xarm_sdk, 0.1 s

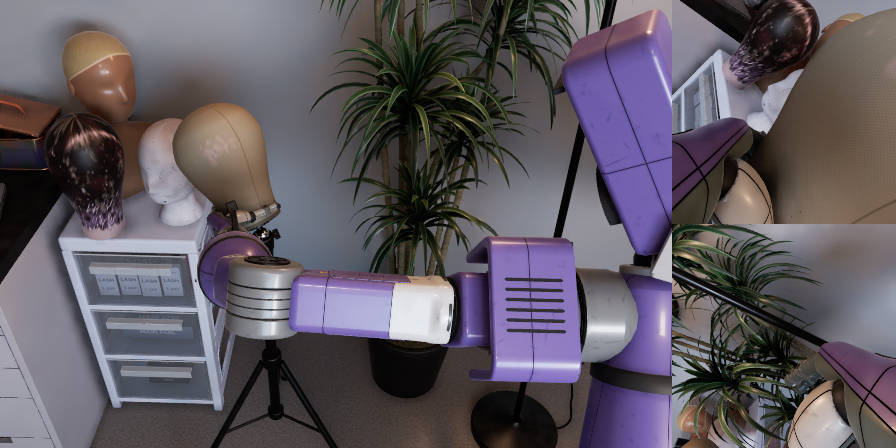R 439 -73 1058, 5 100 -6, 94 -7 -33, 96, tips 15 -12 123, 21 106 124, 4 106 125, -13 107 122. L 539 603 855, 89 -43 -14, -37 -87 33, 96, tips 15 25 117, 21 -111 121, 4 -112 123, -12 -112 119. Camera -469 408 1574, 80 1 -60, 2 -100 1
right.set_servo_cartesian([439.0, -73.5, 1058.1, -100.8, -70.1, 7.4])
right.set_gripper_position(850)
right.move_thumb(14.9, -12.0, 123.1)
right.move_index(21.1, 105.6, 124.2)
right.move_middle(3.9, 106.3, 125.3)
right.move_ring(-12.6, 106.7, 121.6)
left.set_servo_cartesian([539.3, 603.0, 855.0, 112.5, -69.3, 42.9])
left.set_gripper_position(850)
left.move_thumb(14.7, 24.9, 116.6)
left.move_index(20.7, -111.4, 121.5)
left.move_middle(4.2, -111.9, 122.6)
left.move_ring(-12.2, -111.6, 118.9)

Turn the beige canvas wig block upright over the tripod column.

right.set_servo_cartesian([439.4, -73.1, 1058.0, -100.9, -70.1, 7.4])
left.set_servo_cartesian([540.1, 603.2, 854.7, 112.4, -69.3, 43.0])
left.move_thumb(14.8, 32.6, 110.5)
left.move_index(20.7, -104.1, 124.3)
left.move_middle(4.2, -99.2, 125.5)
left.move_ring(-12.2, -99.6, 121.9)
